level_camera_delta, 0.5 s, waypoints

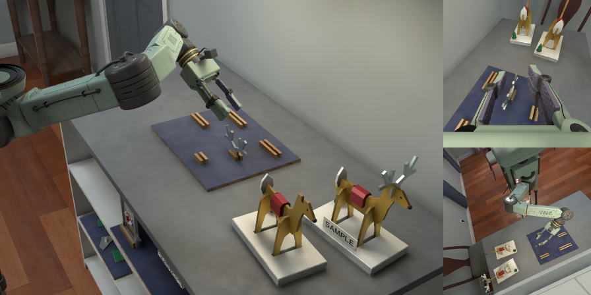R 24 688 1244, 62 58 -53, -65 -1 -76, 42. Base. Camera 1677, 1 55 84, 100 -1 0

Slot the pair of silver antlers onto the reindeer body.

R492542555501537500500 B500500500
